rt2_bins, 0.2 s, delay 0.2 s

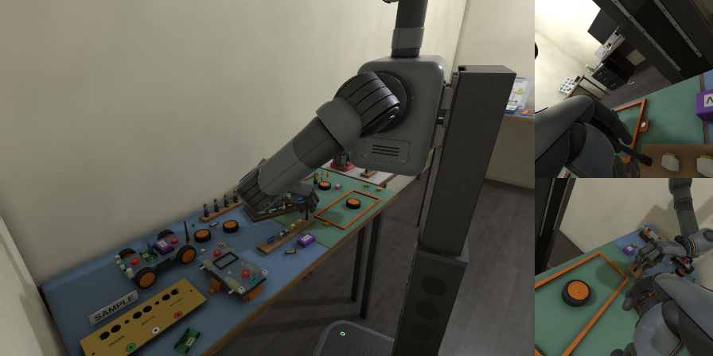R 267 -369 122, 0 1 -100, 12 99 1, 31, tips 17 14 109, 27 79 110, 6 44 75, -13 40 67. L 321 -81 58, -11 -26 -96, 90 40 -20, 23, tips 17 -27 124, 25 -67 125, 6 -66 125, -13 -41 67. Base. Camera -37 802 632, 46 -78 -42, -87 -49 -4

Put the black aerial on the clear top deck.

0 128 128 128 128 128 128 172 128 128 128 128 128 128 128 128 128 128 128 128 128 128 127 128 128 128 194 128 128 128 128 128 128 128 128 128 128 128 128 128 128 128
